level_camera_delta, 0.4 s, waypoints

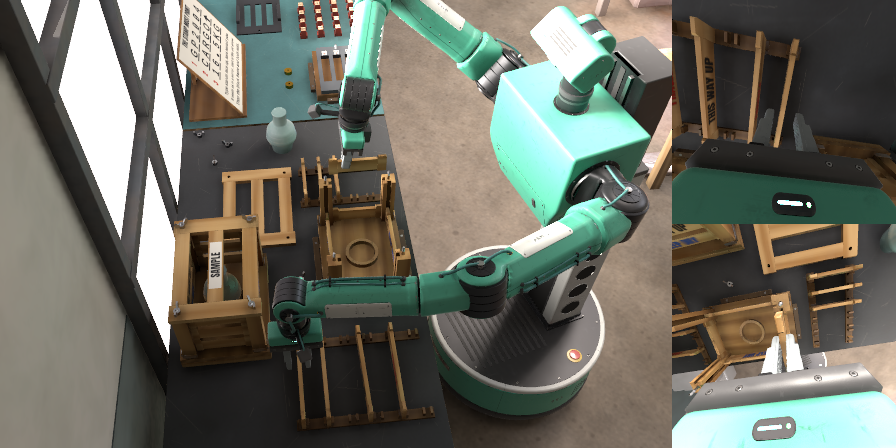R 4 1212 1186, -14 99 -1, -9 0 100, 8. L -104 1366 726, 1 99 -13, -100 0 -10, 30. Base. Camera 1472, -1 77 63, 100 2 0

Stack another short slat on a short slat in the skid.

R500500500500500500492 L500516501499500501500 B500500500
